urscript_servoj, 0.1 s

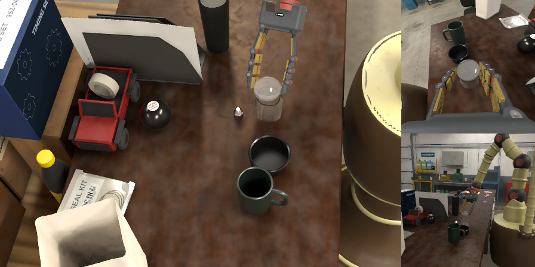R joints 25 -3 37 122 59 61 35, 392 63 99, 12 77 -63, 97 -24 -11, 61. Torso joints 266. Camera 341 805 1149, 15 -49 -86, -98 -15 -9
servoj([0.4329, -0.0543, 0.6418, 2.1230, 1.0264, 1.0674, 0.6098])
rq_move(137)
set_torso([0.266])

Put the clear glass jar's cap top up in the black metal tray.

servoj([0.4017, -0.1246, 0.6034, 2.1721, 1.0264, 1.0538, 0.6917])
rq_move(154)
